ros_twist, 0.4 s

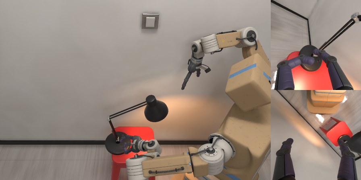R 396 -101 906, 0 0 -100, 0 100 0, 126, tips 0 -74 146, 0 74 147. L 518 327 625, 85 17 -49, 48 -64 60, 0, tips 0 0 146, 0 -11 108. Camera -32 813 1803, 48 -51 -72, -72 -70 2

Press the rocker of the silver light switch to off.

right_twist: {linear: {x: 0.000, y: 0.000, z: 0.000}, angular: {x: 0.00, y: 0.00, z: 0.00}}
right_gripper: {position: 0.126}
right_thumb: {thumb_x: 0.000, thumb_y: 0.000, thumb_z: 0.000}
right_index: {index_x: 0.000, index_y: 0.000, index_z: 0.000}
left_twist: {linear: {x: 0.034, y: 0.042, z: 0.228}, angular: {x: -0.25, y: -0.35, z: -0.08}}
left_gripper: {position: 0.000}
left_thumb: {thumb_x: 0.000, thumb_y: 0.000, thumb_z: 0.000}
left_index: {index_x: 0.000, index_y: 0.000, index_z: 0.000}
